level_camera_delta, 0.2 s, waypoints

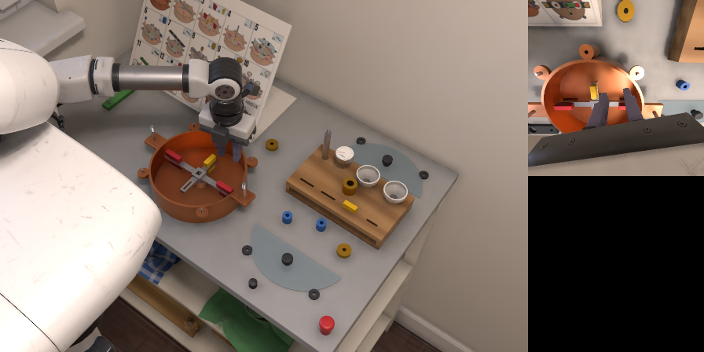R -70 1031 850, 0 100 1, 91 1 -40, 27. Base. Camera 1949, 0 80 61, 100 -1 0

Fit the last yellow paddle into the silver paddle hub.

R552495478500470500500
